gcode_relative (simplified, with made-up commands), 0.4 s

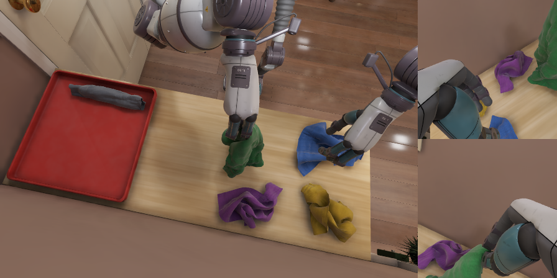R 789 -109 261, 26 15 -96, 97 -5 25, 0, tips 21 50 154, 28 66 154, 4 59 154. L 750 147 162, -5 -17 -98, -98 22 1, 41, tips 21 -27 153, 30 -89 154, 6 -89 154. Base. Camera 980 -177 765, -29 -1 -96, -14 99 3

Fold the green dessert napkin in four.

T1 G91 G1 X11.2 Y-50.8 Z10.8 A-0.6 B0.2 C-3.4 S0.0
T2 G91 G1 X0.0 Y0.0 Z0.0 A0.0 B0.0 C0.0 S41.6
